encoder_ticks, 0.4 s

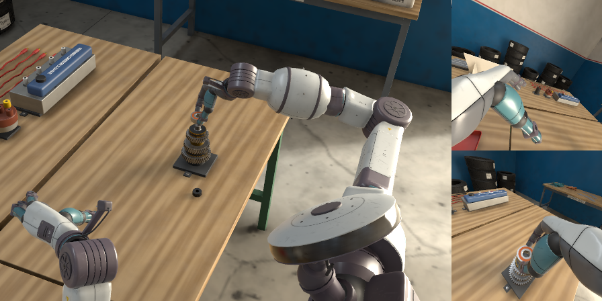R joints 107 100 -59 113 64 -75 90, 624 -680 210, 34 15 -93, 40 -92 0, 27, tips 22 27 153, 22 93 154, 9 56 78. L joints 94 23 -19 122 50 -88 80, 728 10 395, 20 -82 -53, -98 -13 -15, 119, tips 21 13 152, 30 -130 154, 6 -130 154. Torso joints 285. Camera 215 795 1293, 16 -76 -62, -96 -26 7
3271,3185,1372,3330,2772,1191,3067,27,22,27,153,22,93,154,9,56,78,3123,2310,1830,3437,2618,1052,2960,119,21,13,152,30,-130,154,6,-130,154,285

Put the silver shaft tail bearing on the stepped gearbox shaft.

3269,3184,1371,3326,2765,1195,3067,12,25,52,148,25,68,149,9,56,78,3122,2310,1831,3437,2619,1052,2960,119,21,13,152,30,-130,154,6,-130,154,285
